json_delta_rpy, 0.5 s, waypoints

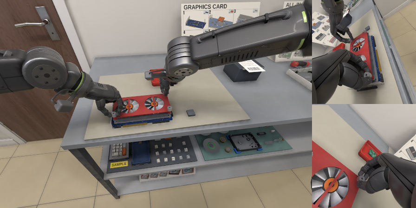R 509 -97 66, -2 1 -100, 100 -1 -2, 8, tips 12 30 104, 20 51 105, 5 50 105, -8 33 49, -18 34 44. L 431 84 67, -1 2 -100, -38 92 2, 8, tips 13 -29 104, 20 -50 105, 5 -49 105, -8 -34 49, -18 -34 44. Base. Camera 134 -11 386, 70 -10 -71, -14 -99 0

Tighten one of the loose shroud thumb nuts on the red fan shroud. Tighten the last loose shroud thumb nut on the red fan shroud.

{"right": {"position": {"x": 1.8, "y": 0.3, "z": 0.8}, "rotation": {"roll": -0.5, "pitch": -0.8, "yaw": -53.7}, "grip": 0.00, "thumb": {"thumb_x": 1.0, "thumb_y": 3.1, "thumb_z": -0.8}, "index": {"index_x": -0.6, "index_y": -1.5, "index_z": -0.7}, "middle": {"middle_x": 0.0, "middle_y": -1.5, "middle_z": -0.9}, "ring": {"ring_x": -0.5, "ring_y": 0.5, "ring_z": -0.4}, "little": {"little_x": 0.3, "little_y": 0.1, "little_z": -0.1}}, "left": {"position": {"x": -0.5, "y": -1.5, "z": 0.0}, "rotation": {"roll": -1.3, "pitch": -0.3, "yaw": -53.7}, "grip": 0.00, "thumb": {"thumb_x": -0.3, "thumb_y": -4.2, "thumb_z": -1.1}, "index": {"index_x": -0.4, "index_y": 1.9, "index_z": -0.3}, "middle": {"middle_x": -0.1, "middle_y": 2.7, "middle_z": -0.9}, "ring": {"ring_x": -0.1, "ring_y": -0.1, "ring_z": 0.1}, "little": {"little_x": 0.2, "little_y": 0.0, "little_z": -0.1}}, "base": {"forward": -0.2, "left": -0.1, "turn_left": 0.0}}
